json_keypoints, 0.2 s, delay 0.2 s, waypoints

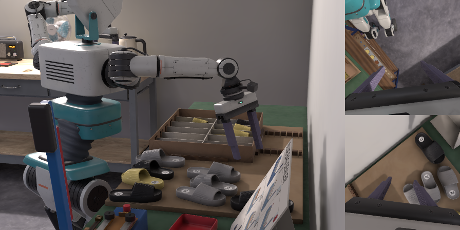R 77 -727 122, 12 -24 -96, -95 26 -18, 78. L 393 272 250, 0 0 -100, 0 100 0, 128. Base. Camera -1180 -1549 626, 72 65 -26, 66 -75 -1
{"right": {"points": [62.3, -698.2, 237.4, 123.1, -739.8, 130.7, 30.4, -714.0, 112.8]}, "left": {"points": [393.1, 272.3, 370.0, 393.1, 346.3, 250.0, 393.3, 198.3, 250.0]}, "base": [0.0, 0.0, 0.000]}

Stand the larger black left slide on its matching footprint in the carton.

{"right": {"points": [-18.1, -755.1, 234.1, 15.9, -825.3, 130.6, -53.0, -759.1, 109.4]}, "left": {"points": [392.9, 273.1, 370.3, 393.0, 347.1, 250.3, 393.1, 199.1, 250.3]}, "base": [-0.1, 0.0, 0.000]}
